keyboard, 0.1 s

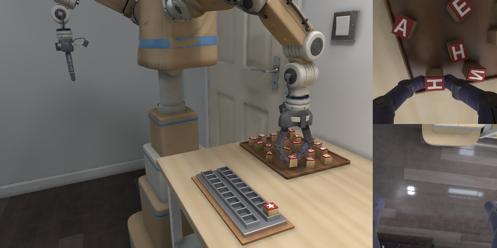R -487 144 1110, 0 100 0, 42 0 -91, 126, tips 0 -74 146, 0 74 147. L 286 349 676, 0 100 0, 99 0 16, 19, tips 0 18 146, 0 -18 146. Base. Camera 395, -2 33 94, 100 5 0

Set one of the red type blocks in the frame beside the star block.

L> r10 s2 x15 index 0 -2 1
